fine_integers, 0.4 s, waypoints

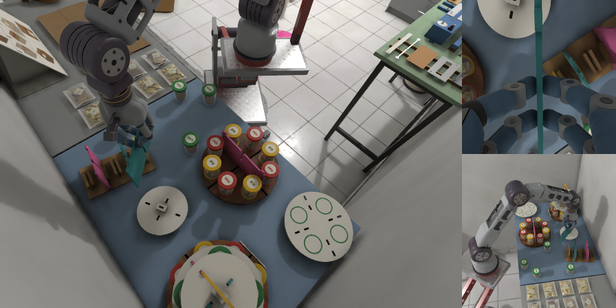R 769 -387 1015, 0 0 -100, -14 -99 0, 0, tips 18 -6 145, 18 8 145, -18 8 146, -18 -6 146. Base. Camera 1125 -220 1543, -48 11 -87, 10 99 7
76942,-38717,101548,31318,-2129,-46,0,1811,-616,14526,1842,815,14514,-1842,783,14553,-1842,-643,14550,0,0,0

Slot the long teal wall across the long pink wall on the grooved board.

76374,-24046,101326,30242,-8810,-13,0,1812,1859,12994,1842,-2727,12076,-1842,-2858,12020,-1842,3039,11920,-8,-10,1
